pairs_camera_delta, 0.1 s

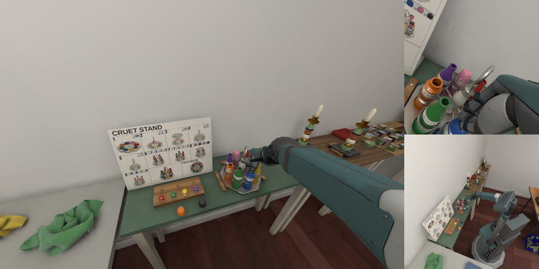R 209 148 576, -6 82 57, 12 -56 82, 0, tips 15 41 124, 24 50 125, 6 49 124. Base. Camera 571, 0 -83 -55

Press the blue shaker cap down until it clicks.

position x=+0 y=+15 z=+8 rotation rx=-0.6 ry=+0.1 rz=+0.0 thumb thumb_x=+1 thumb_y=+6 thumb_z=-2 index index_x=-1 index_y=-3 index_z=-1 middle middle_x=+0 middle_y=+0 middle_z=+0
